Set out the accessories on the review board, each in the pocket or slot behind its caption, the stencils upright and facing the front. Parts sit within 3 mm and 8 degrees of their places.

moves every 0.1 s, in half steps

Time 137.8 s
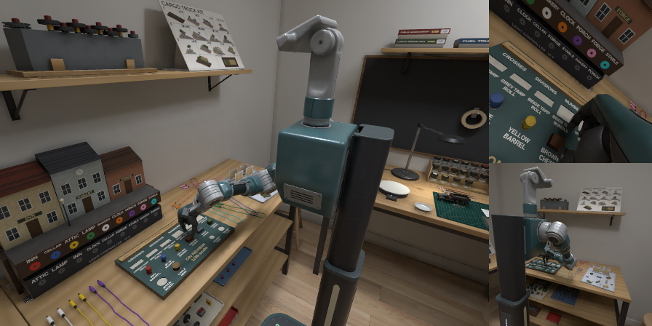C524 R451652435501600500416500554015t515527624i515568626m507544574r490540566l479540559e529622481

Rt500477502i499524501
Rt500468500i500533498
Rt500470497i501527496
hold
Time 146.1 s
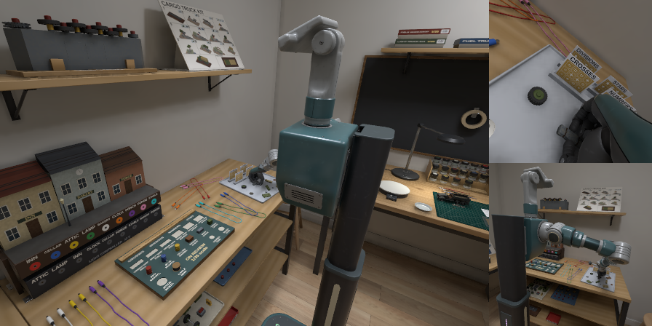C524 R522669559500600501422499563005t517532606i518559608m506544574r490540566l478539560e608574522

hold
Rt500504499i500496499m500500497r500500497
Rm500500497r500500497l501500498
Rt500504499m500500497l500500498
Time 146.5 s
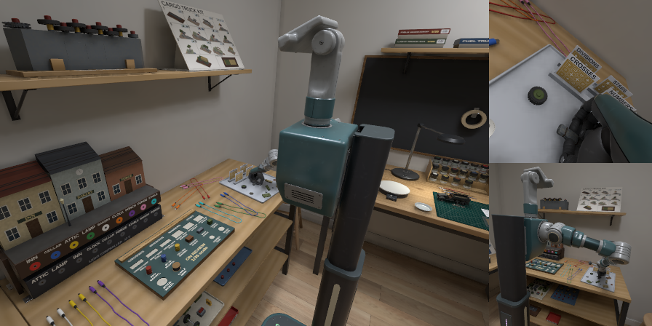C524 R522669559500600501422499563003t518533606i518559608m507544570r490540562l479539557e608574522

Rm500500497r500500497l500500498
R501494497m500500497r500500497l500500498
R501488497
R499478498m500500497r500501498l500501498
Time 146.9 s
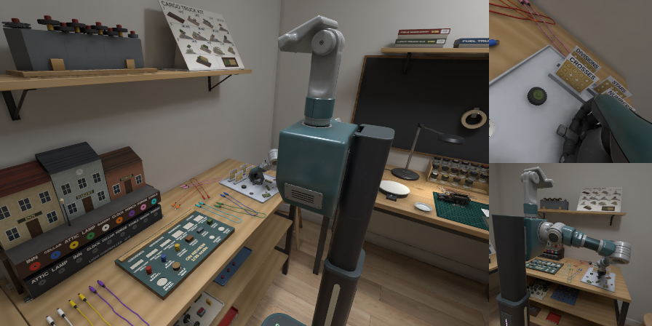C524 R522668559500600501422499563003t517533606i518559608m507544567r490540559l479539554e608573522

R499470498
R501470497
R500476496i501495497m500501499r499501499l500501499
R500486496
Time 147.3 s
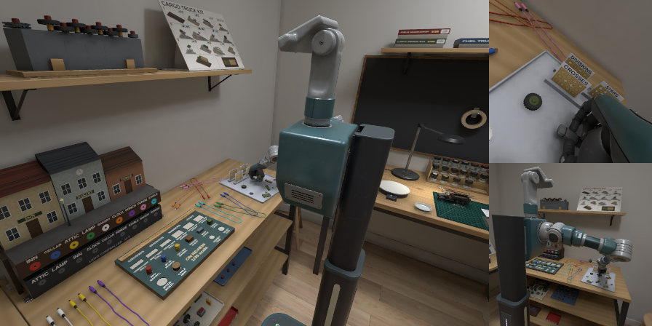C524 R522663559500600501422499563003t517533606i518559608m507544564r490541558l478541552e609570522

hold
Rr500501499
hold
hold
R500490496
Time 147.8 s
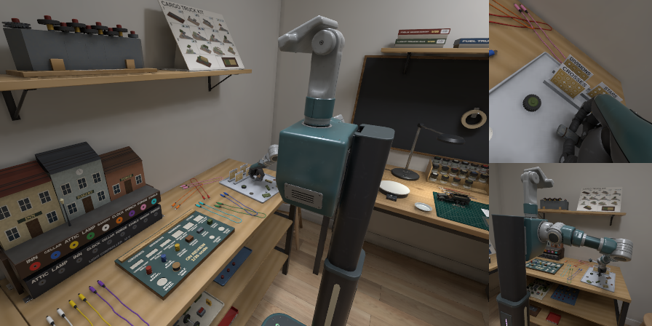C524 R522662559500600501422499563004t517533606i518559608m507545564r490542557l478541552e609569522

R497480491
R481476471
R465480447
R448488423500498500500
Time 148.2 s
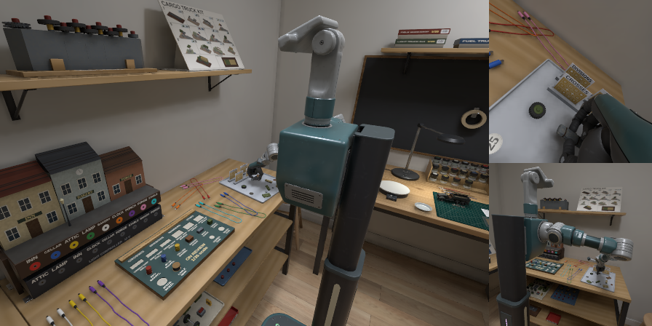C524 R518658554500600501422499563004t517533606i518559608m507545564r490542557l478541552e609569522

R439492410
R434498401
R431498400500498500500
R431498400e452564498
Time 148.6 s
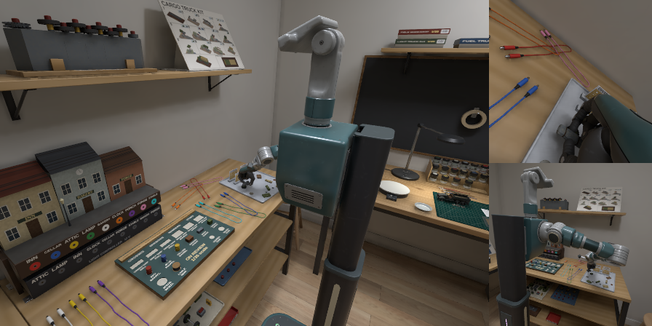C524 R505658536500600501422499562004t517533606i518559608m507545564r490542557l478541552e604580522

R432496402500498500500e445564497
R434496401500498500500e440566492
R433498399e433570486
R433498399500498500500
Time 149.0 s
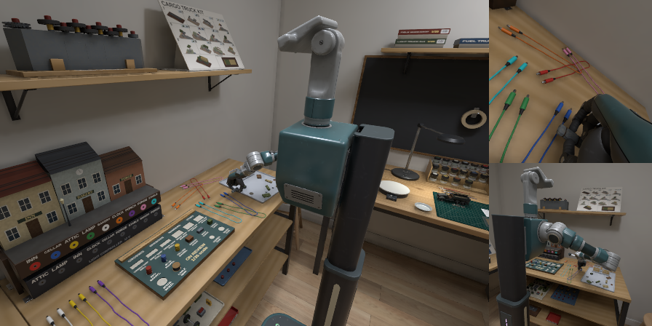C524 R491657517500600501421499561004t517533606i518559608m507545564r490542557l478541552e591594521

R433498399
R432498402500498500500
R432498402500498500500
R432498402500496500500e410552463
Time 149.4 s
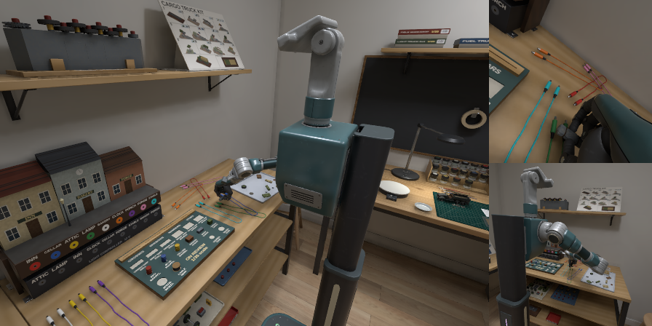C524 R477657497500600501420500560004t517533606i518559608m507545564r490542557l478541552e575607515

R434498401e408544459
R434498401e406540454
R434498401500498500500e407536445
R433496399e408530440
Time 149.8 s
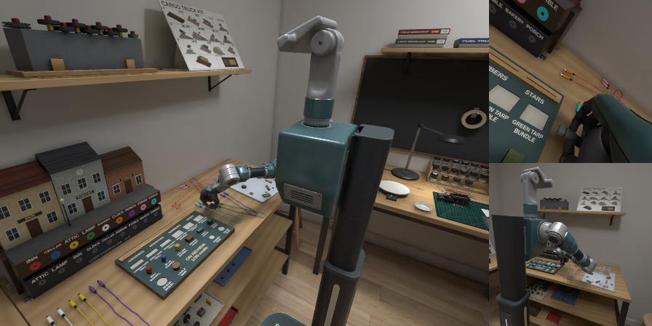C524 R463656477500600500419500559004t517533606i518559608m507545564r490542557l478541552e555616506

R434496401e410522435
R434498401500498500500e411516433
R432498402e414510429
R432496402501498502500e417506426
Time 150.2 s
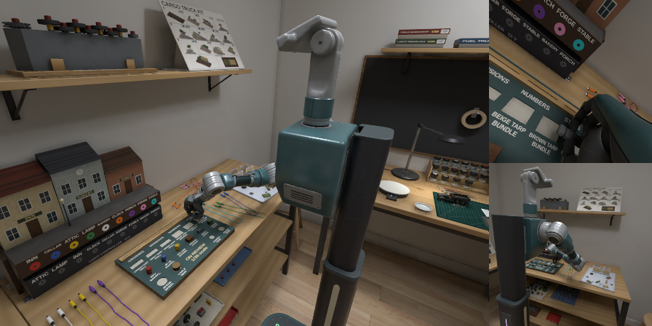C524 R450656458501600500419501558004t517533606i518559608m507545564r490542557l478541552e537620492

R433496399501498502500e420500423
R434498401e423494420
R434498401500498500500e425484419
R434498403e419464432
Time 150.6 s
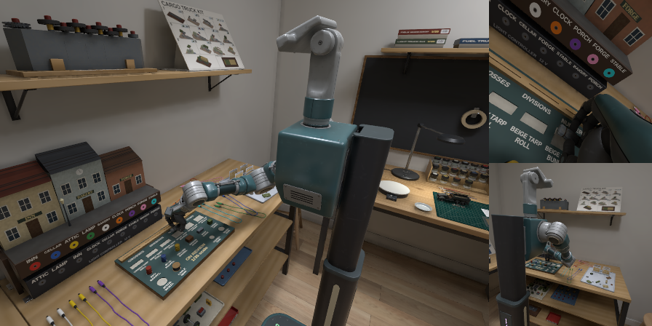C524 R436655438501600500418500557004t517533606i518559608m507545564r490542557l478541552e521619477

R437498406500498500500e415442444
R444500416500498500500e423436452
R453502430e436440453
R469514450e456458463
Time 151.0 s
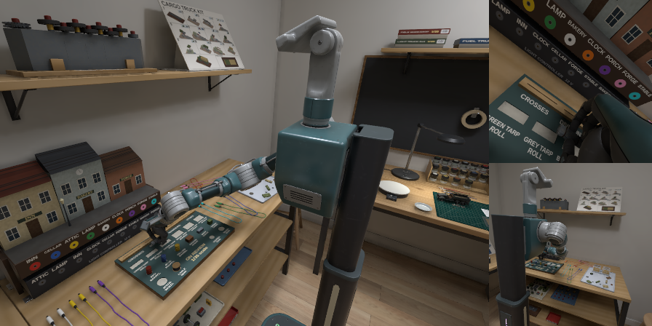C524 R424656421501600501417501556004t517533606i518559608m507545564r490542557l478541552e506607466

R480522469e474470476
R493526486e487484488
R499518496e493490498
R502510499e499496503
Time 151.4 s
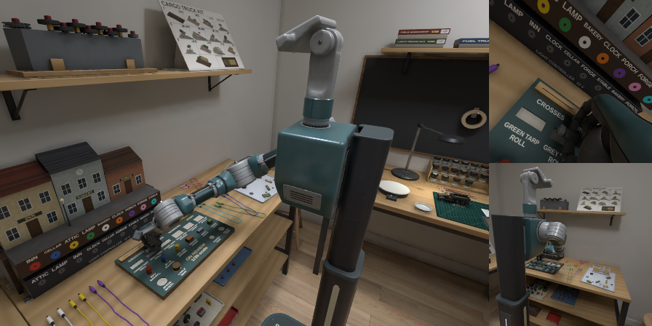C524 R421660417501600500417500556004t517533606i518559608m507545564r490542557l478541552e502603462

hold
hold
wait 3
R503500501
R505500502
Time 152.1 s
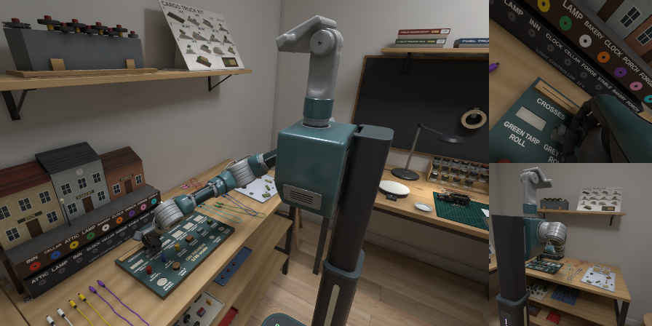C524 R421661417501600500417500556004t517533606i518559608m507545564r490542557l478541552e502603462

hold
hold
hold
R501502497
R499504498
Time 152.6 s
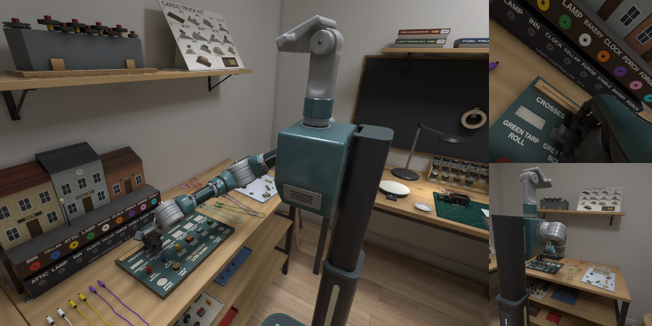C524 R421661417501600500417500556004t517533606i518559608m507545564r490542557l478541552e502603463

R499508498
R499510498
R501510497
R502506499
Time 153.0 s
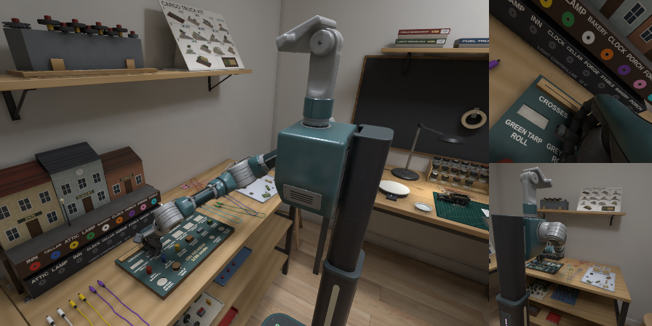C524 R421663417501600500417500556004t517533606i518559608m507545564r490542557l478541552e502603462

R502504499
hold
R502502499
Rt500503499i501497499
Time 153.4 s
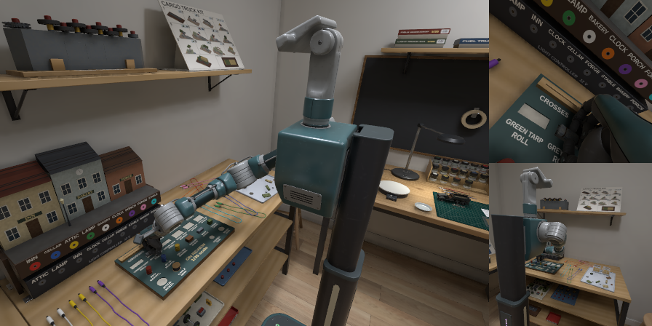C524 R421663417501600500417500556004t517533606i518559608m507545564r490542557l478541552e502604461

Rt500501500i500499500
Rt500499500i500501500
Rt500498500
Ri500502499
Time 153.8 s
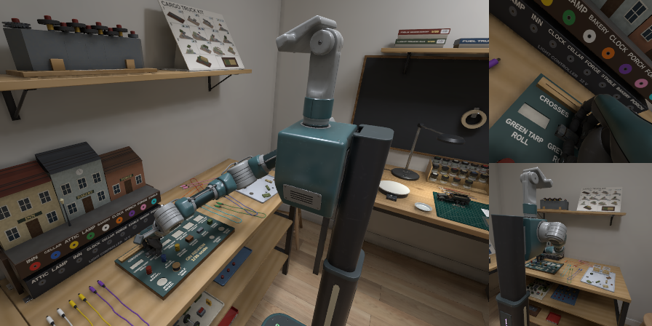C524 R421663417501600500417500556006t517532607i518560608m507545564r490542557l478541552e502604461

Rt500497500i500502500
Rt500496500i499504500
Rt500498500i499504500m500499503r500500502l500500502
Rm500499506r500497503l500500503
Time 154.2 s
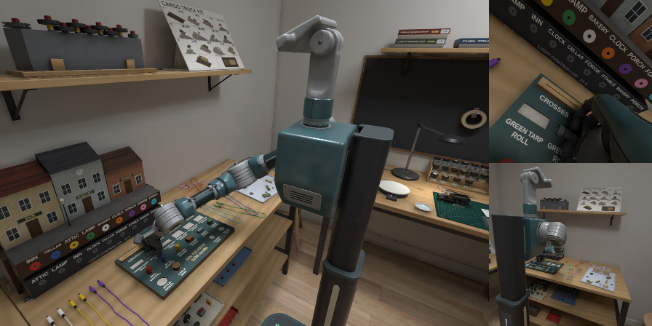C524 R421663417501600500417500556011t517528607i518564608m507544565r490542558l478541553e502604461

Rm500499507r500498506l500499503
Rm500500506r500500504l500499502
Rm500500505r500500503l501498504
Rr500500502
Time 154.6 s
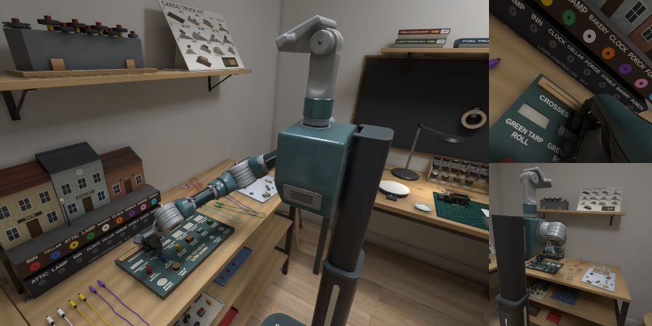C524 R421663417501600500417500556011t517529607i517565608m507544573r490540563l478539557e502604462

Rr500499503
Rr500500502l500500502
Rr500500502
R502494499
R504484500
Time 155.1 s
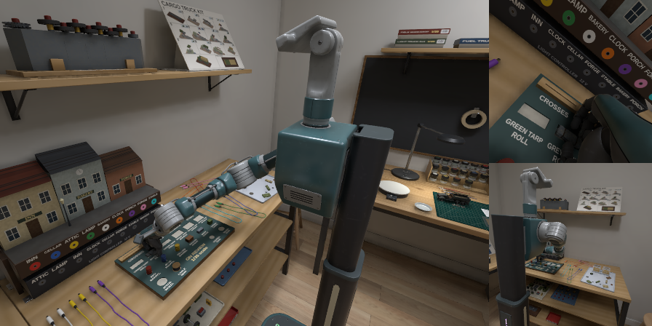C524 R421663417501600500417500556011t517529607i517565608m507544574r490540566l478539559e502604462

R512472510500496500500t499494500i499505500
R528464524500492500500t499489501i499511500
R547464547500488500500t498489502i499513500
R567474565500484500500t499491501i499509500e541500606
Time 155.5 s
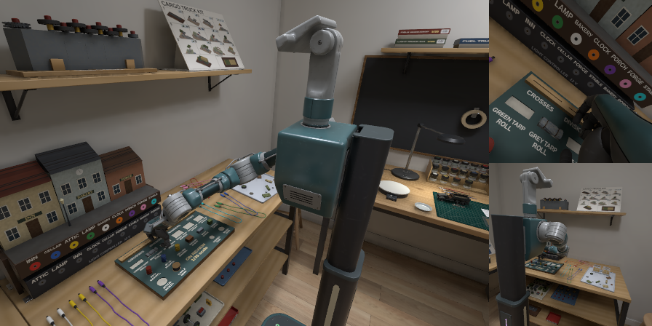C524 R427656423500600501414500551027t516518608i516576608m507544574r490540566l478539559e505603471

R580488579500482500500t499496500e556500618
R586496581500480500500e566498616
R586498581499480498500e577496610
R584498582499480498500e583488604
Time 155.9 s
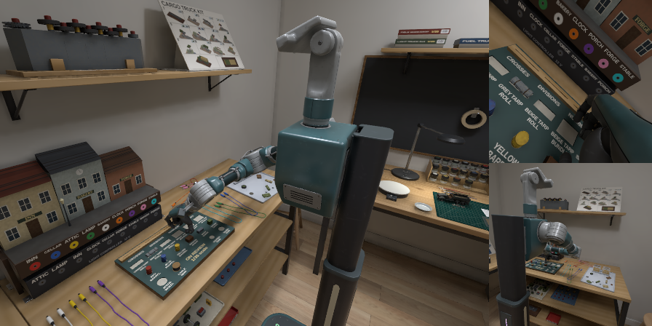C524 R444655440500600500408499539031t515516607i516579608m507544574r490540566l478539559e518603494

R583500580499480498500e589482597
R585502580500480500500e596476592
R585500580500478500500e600468587
R583498580500478500500
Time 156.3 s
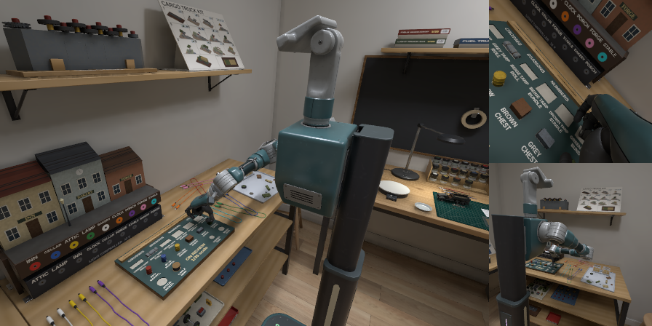C524 R460655457499600501403499525031t515516607i516579608m507544574r490540566l478539559e537599512

R583498580499480498500
R583500580499480498500
R583500580500480500500e617444553
R583498580500480500500
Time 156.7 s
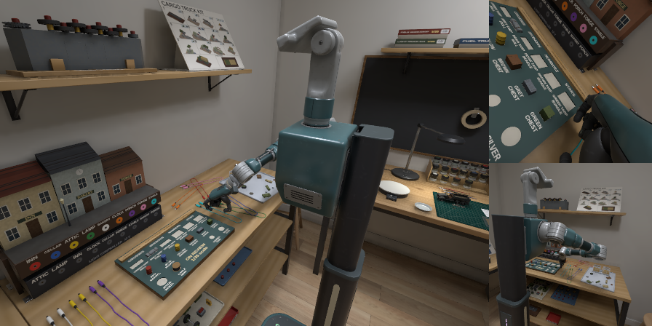C524 R477655474499600501401499511031t515516607i516579608m507544574r490540566l478539559e560590525

R583498580500480500500
R583498580499480498500
R583500580500480500500
R581498581500480500500
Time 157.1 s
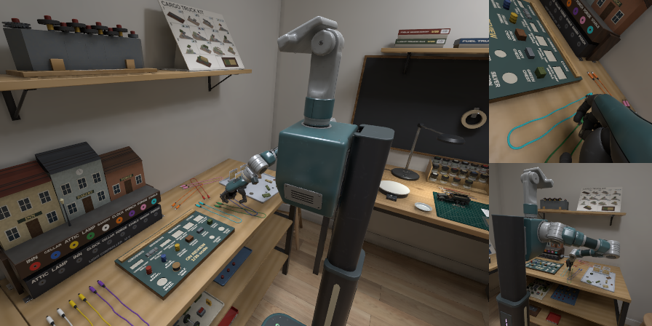C524 R494655490499600501400499496031t515516607i516579608m507544574r490540566l478539559e584577529

R584498582500480500500
R584498582499480498500
R580500577502480499500
R572500569502482499500
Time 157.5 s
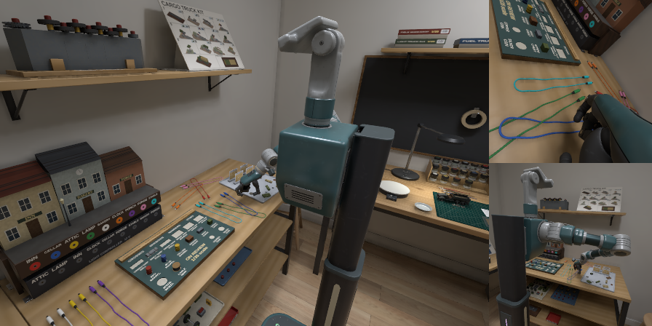C524 R511655507500600501402500482031t515516607i516579608m507544574r490540566l478539559e602565526

R569500564500482500500
R567498565500482500500
R569498564500482500500
R565498559500482500500
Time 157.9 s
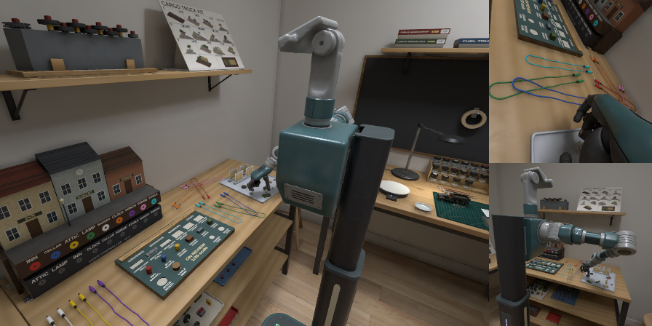C524 R525655521500600501404500471031t515516607i516579608m507544574r490540566l478539559e613560521

R561502554500484500500
R546510543500488500500
R529522528500492500500
R515526512
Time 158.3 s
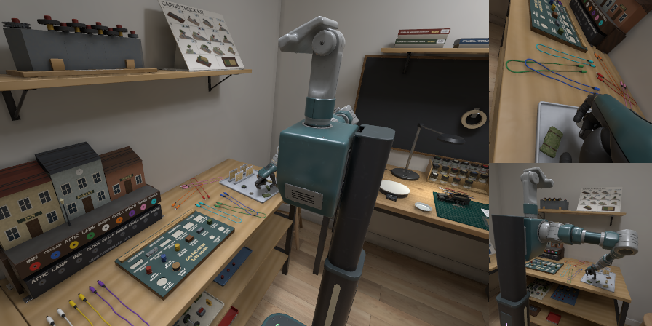C524 R533658529500600500407500464031t515516607i516579608m507544574r490540566l478539559e616558520

R505522502
R501512497
hold
hold
hold
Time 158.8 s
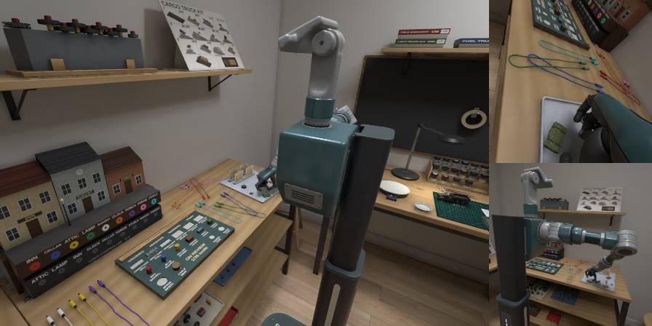C524 R534661529500600500407500464031t515516607i516579608m507544574r490540566l478539559e615559520

hold
R499498496
hold
R499504496
R500512496502498499500
R500522496
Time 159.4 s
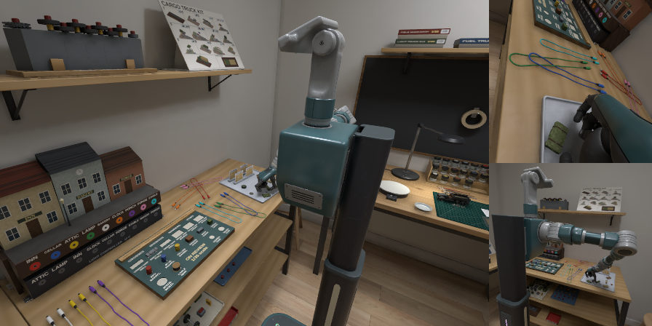C524 R534662529500600501407500463031t515516607i516579608m507544574r490540566l478539559e614560521

R499528496
R499526498
R501520497
R501510497
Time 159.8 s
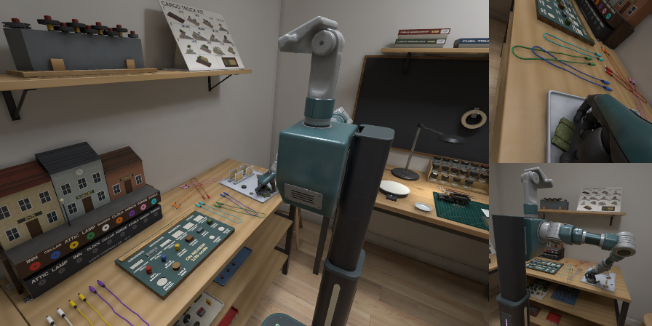C524 R534668529500600501407500463031t515516607i516579608m507544574r490540566l478539559e612561522

hold
R499498496
Ri500499500
Rt501504499i501495500
hold
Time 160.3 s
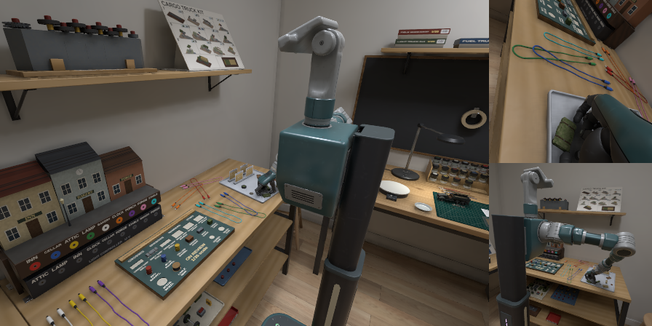C524 R533668529500600501407500463028t516517607i516576608m507544574r490540566l478539559e611562522

Ri501495500
Rt500504500i500495500
Rt500500499i500499500
Rt500502499i500497498m500500499r500500499l501500499
Rt500504499i500496498m500500497r500500497l501500497
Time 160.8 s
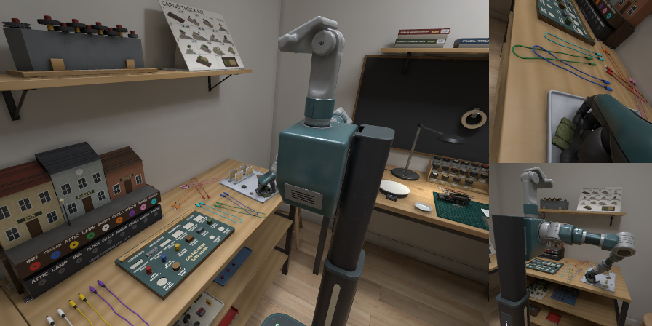C524 R533668529500600501407500463025t516519606i517573608m507544574r490540566l478539559e611562522

hold
Rm500500497r500500497
Ri501496499m500500497r500500497l501500498
Rt501504499m500500497l501501498
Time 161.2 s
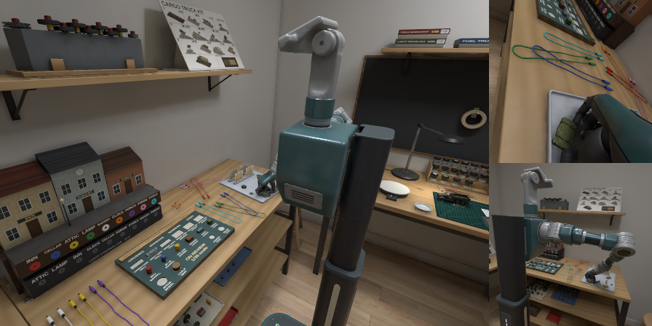C524 R533668529500600501407500463023t516520607i517573607m507544570r490540562l479539556e611562522

Rm500500497r500500497l500501498
Rm500500497r500500497l500500498
hold
Rm500500497r500501498l500501498
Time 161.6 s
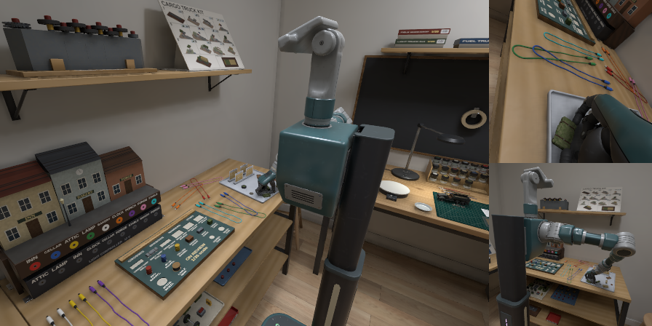C524 R533668529500600501407500463023t517520606i517573607m507544566r490540559l479540553e611562522

R499496496
hold
Rm500501499r500501499l500501499
hold
hold
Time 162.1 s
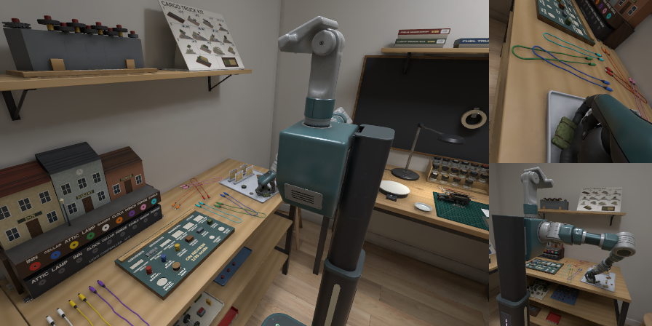C524 R533668528500600501407500463024t517520606i517573607m507545564r490541557l478542552e611562522

R500490496r499501499
R500482496
R499472496
R499470496
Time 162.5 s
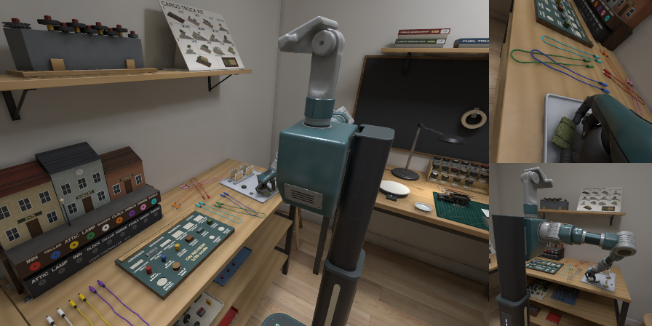C524 R533664528500600501407500463024t517520606i517573607m507545564r490542557l478542552e613561522

R501474497
R501482497
hold
hold
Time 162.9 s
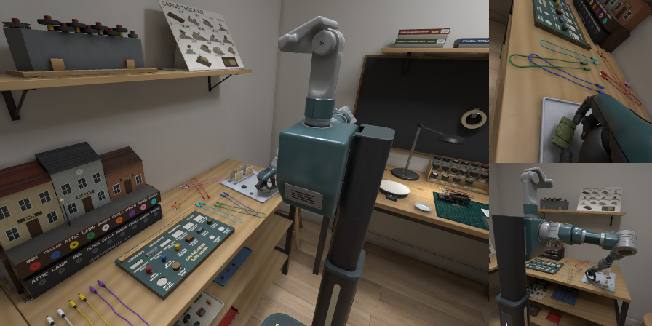C524 R533661529500600501407500463024t517520606i517573607m507545564r490542557l478542552e615559521

hold
R499488496
R493480492500498500500
R473476478500494500500
R452480462500490500500
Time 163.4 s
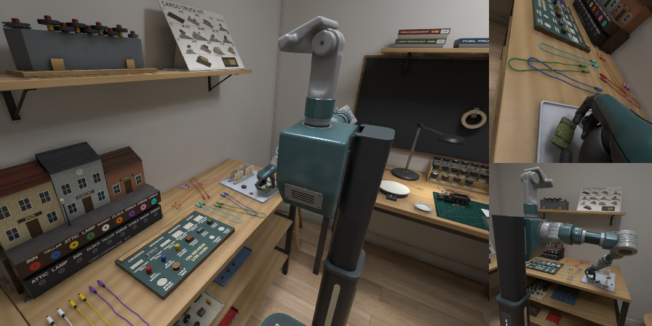C524 R531658527500600501408500462024t517520607i517573607m507545564r490542557l478542552e615559520

R427486446500484500500
R414492436500480500500
R406494430500478500500
R403496429500478500500
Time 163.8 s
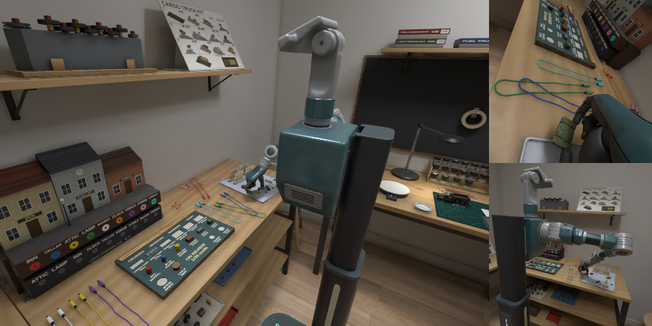C524 R515656516500600501413500450024t517520606i517573607m507545564r490542557l478542552e604564525

R403496429500478500500e410524527
R403496429500480500500
R406496430500480500500
R407496428500478500500
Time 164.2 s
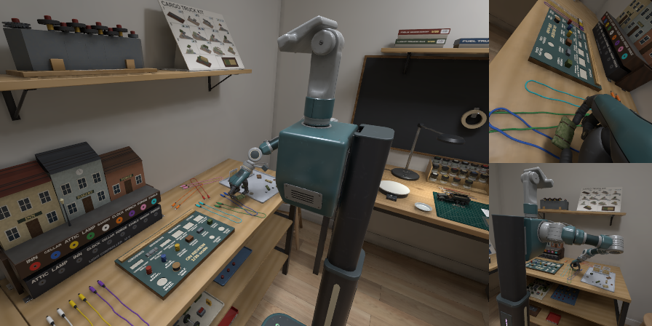C524 R495656502500600501421501438024t517520606i517573607m507545564r490542557l478542552e585569530

R407494428501478502500
R405494428501478502500e390522496
R406496430500478500500e388514490
R406496430500478500500
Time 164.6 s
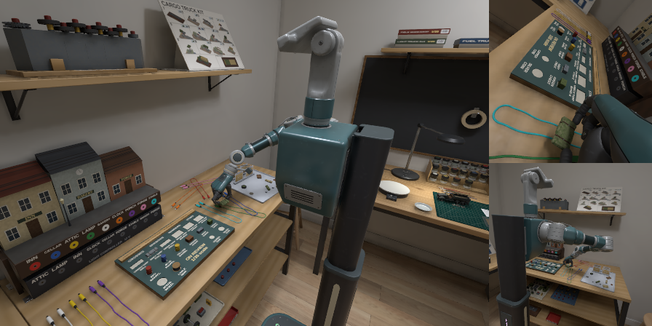C524 R476655488500600500432500427024t517520606i517573607m507545564r490542557l478542552e562573530

R407496432501480502500
R411496433501480502500
R420498440500482500500
R432500448500484500500e420516463
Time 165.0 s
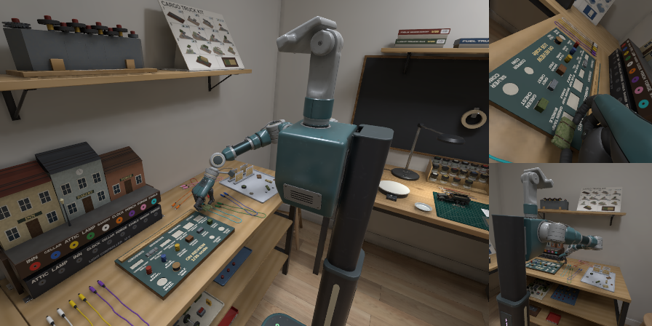C524 R458655475500600500443500418024t517520606i517573607m507545564r490542557l478542552e542578524

R453514464501490502500e444516470
R472524476501494502500e466520476
R490526489e486520486
R498518494e493514492
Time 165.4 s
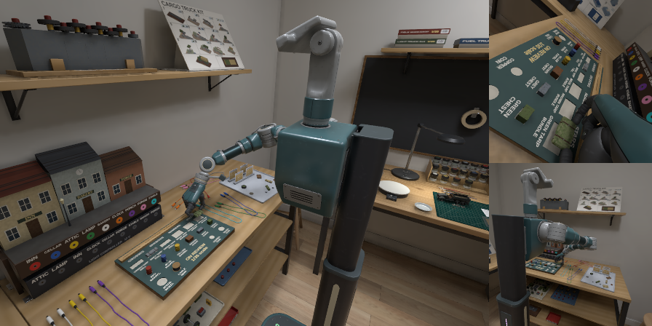C524 R451659470500600500447500415024t517520606i517573607m507545564r490542557l478542552e533581519

R501510497
hold
hold
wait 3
R501502497
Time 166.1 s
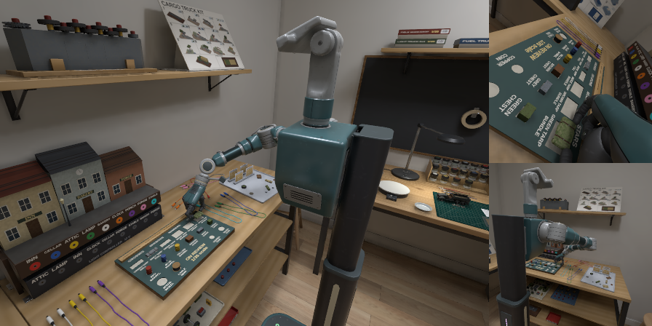C524 R451660470500600500447500415024t517520606i517573607m507545564r490542557l478542552e533582519

R502506499
R502510499
R502510499
R501510497
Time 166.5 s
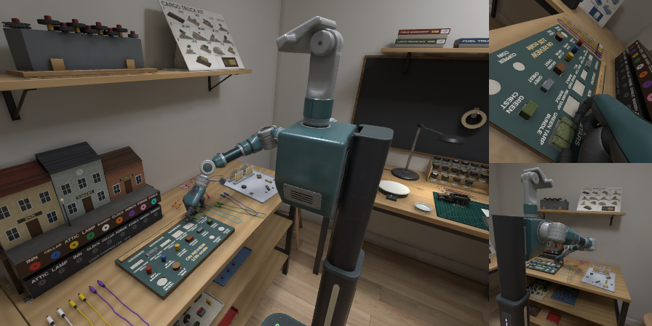C524 R451662471500600500447500415024t517520606i517573607m507545564r490542557l478542552e534583519

R501508497
Rt499504499i500496500r500501500
R499502498
hold
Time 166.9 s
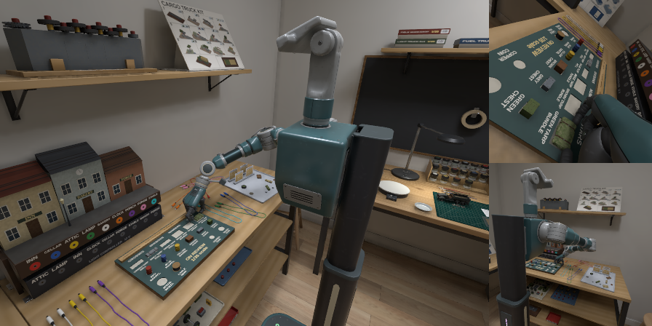C524 R451663471500600500447500415024t516520606i517573608m507545564r490543557l478542552e533584518

Rt500503499i501497499
R501498497t500501500i500499500
Rt500499500i500501500
Rt500498500
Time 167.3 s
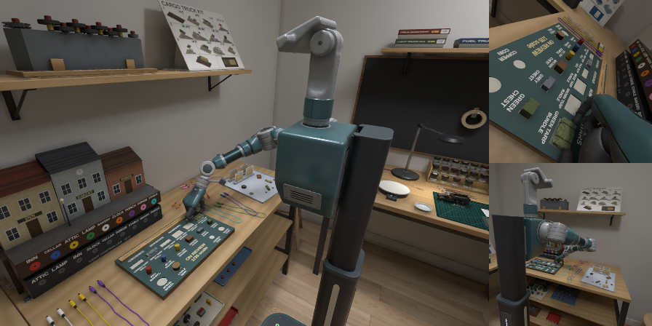C524 R451663471500600500447500415025t516520607i516574608m507545564r490543557l478542552e533584518

Rt500498500i500502500
Rt499497500i500502499
Rt500497500i500503499
Rm500499504r500498503l500499501
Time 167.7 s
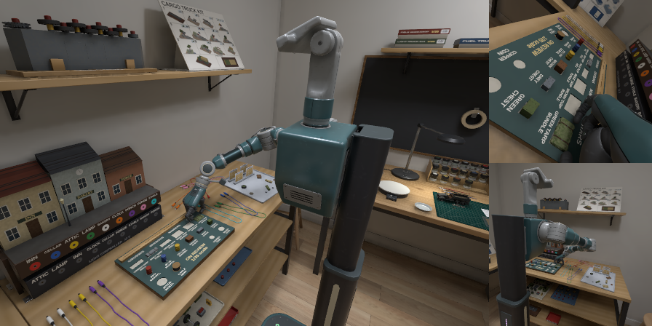C524 R451663471500600500447500415029t516517607i516577608m507545564r490543557l478542552e533584518

Rm500499507r500499504l501498505
Rm500499507l500499504
Rm500500506r500500502l500499502
Rr500498504l500500502
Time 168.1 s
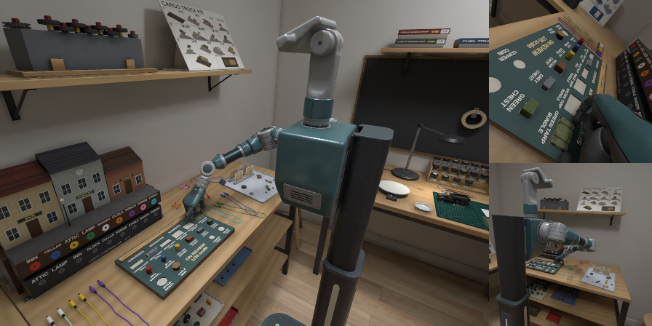C524 R451663471500600500447500415030t516516607i516578607m507543572r490541561l478540555e533584518

Rm500500503
Rl500500503
Rr500500502
hold
Rl501500501
Rr500501501
R501500497
Rl500499501
